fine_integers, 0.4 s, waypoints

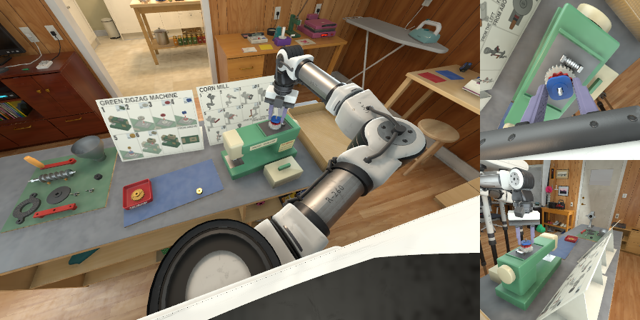R 718 -323 241, 0 0 -100, -62 -78 0, 41. Base. Camera 241 -21 671, 57 -17 -80, -29 -96 0
71831,-32269,24076,-29657,10293,-24,4106,0,0,0

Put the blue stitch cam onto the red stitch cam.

71827,-32278,23975,-29601,10274,-38,5605,0,11,0
